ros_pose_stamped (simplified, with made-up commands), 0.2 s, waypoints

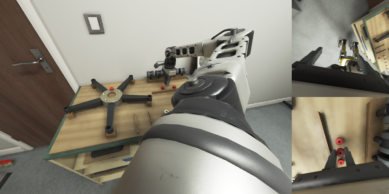R 246 -652 59, 0 0 -100, 72 -70 0, 25. L 295 235 485, 0 0 -100, 0 -100 0, 110. Base. Head -60 42. Camera 82 -73 450, 37 -64 -67, -87 -50 0
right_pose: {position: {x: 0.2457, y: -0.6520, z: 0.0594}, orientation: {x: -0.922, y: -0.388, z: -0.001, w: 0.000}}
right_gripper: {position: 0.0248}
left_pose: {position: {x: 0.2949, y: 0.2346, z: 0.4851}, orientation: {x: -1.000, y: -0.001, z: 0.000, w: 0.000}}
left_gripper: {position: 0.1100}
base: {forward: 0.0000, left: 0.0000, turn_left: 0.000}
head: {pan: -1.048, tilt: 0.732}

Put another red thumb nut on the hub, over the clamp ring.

right_pose: {position: {x: 0.3087, y: -0.5810, z: 0.1294}, orientation: {x: -0.780, y: -0.626, z: -0.001, w: 0.003}}
right_gripper: {position: 0.0000}
left_pose: {position: {x: 0.2945, y: 0.2344, z: 0.4852}, orientation: {x: -1.000, y: 0.000, z: 0.000, w: 0.000}}
base: {forward: 0.0000, left: 0.0000, turn_left: 0.001}
head: {pan: -1.046, tilt: 0.732}
